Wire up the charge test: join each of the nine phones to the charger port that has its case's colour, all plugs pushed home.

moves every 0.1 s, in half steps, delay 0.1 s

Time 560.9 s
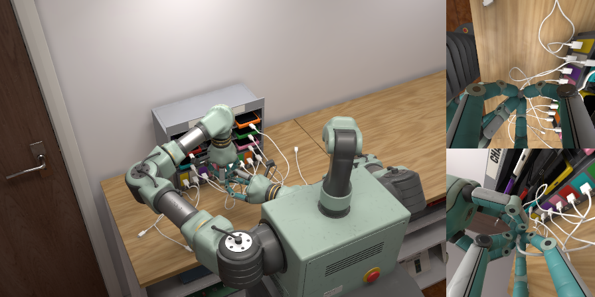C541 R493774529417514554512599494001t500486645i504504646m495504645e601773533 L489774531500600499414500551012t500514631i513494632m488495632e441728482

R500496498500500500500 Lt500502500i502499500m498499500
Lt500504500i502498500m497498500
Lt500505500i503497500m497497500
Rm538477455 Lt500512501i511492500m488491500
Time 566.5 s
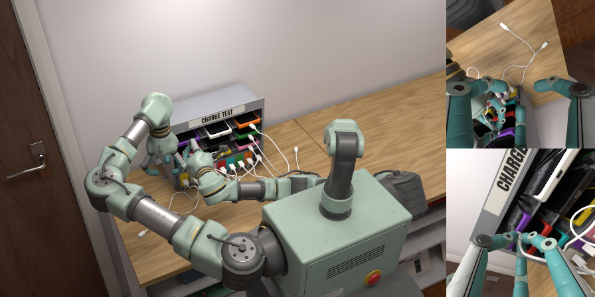C541 R464761555466510594504599491001t500488644i504505646m495505645e550773515 L447757523500600500413500451048t500532633i528484632m472484633e422709459

R503502508506502503500
R505500505506502503500
R505500505
R505498505t500532476
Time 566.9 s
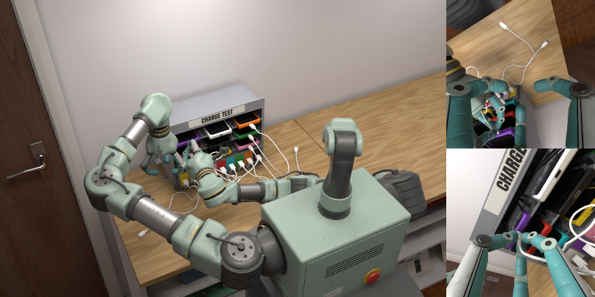C541 R464762555467507594503600493001t500487644i504504646m495504645e550774515 L446757524500600500413500451048t500532633i528484632m472484633e422709459

R505498505502500500500 L504496499
hold
hold
hold
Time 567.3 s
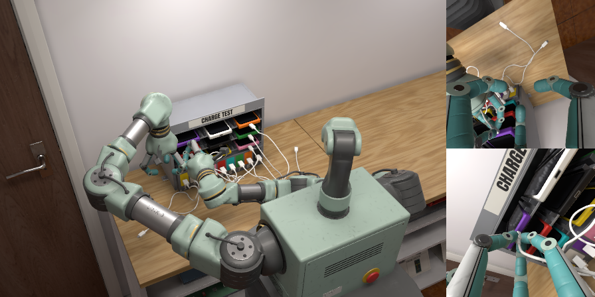C541 R464762555466507594503600494001t500487644i504504646m495504645e550774515 L447757524500600500413500451048t500532633i528484632m472484633e422709459

R504496499
hold
hold
hold
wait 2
